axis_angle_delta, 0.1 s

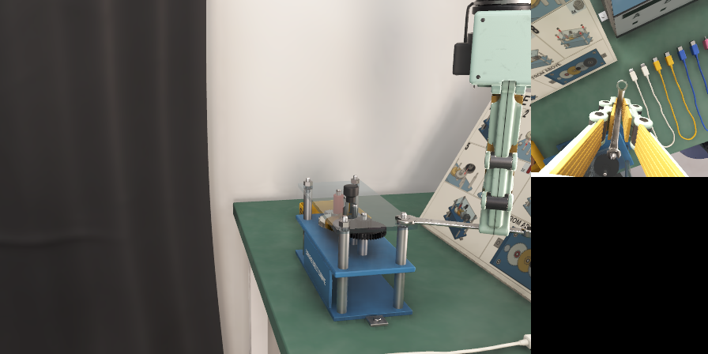R 450 -742 153, 2 -2 -100, -84 53 -3, 12. Base. Camera -143 -348 370, 95 -17 -25, -18 -98 0

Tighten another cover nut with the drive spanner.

position: -1.8 1.4 0.0; rotation: 0.16 0.13 -0.98 9.8; gripper: 0.0
base: 0.0 0.0 0.0
